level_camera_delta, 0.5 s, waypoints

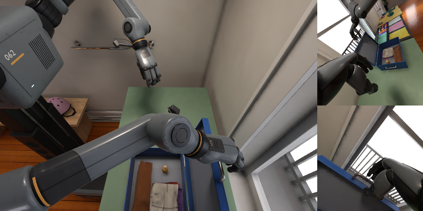R 161 436 173, 21 98 -1, 98 -21 -3, 34, tips 17 22 123, 26 72 125, 6 72 124, -15 72 121. L -61 454 545, 5 100 -8, -50 9 86, 44, tips 16 -16 124, 26 -77 125, 6 -77 125, -15 -77 121. Base. Camera 825, -2 76 65, 100 2 0

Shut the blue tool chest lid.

R501506501500500500499t500500500i500500500m500500500r500500500 L500500500500500500501t500500500i500500500m500500500r500501500 B500500500
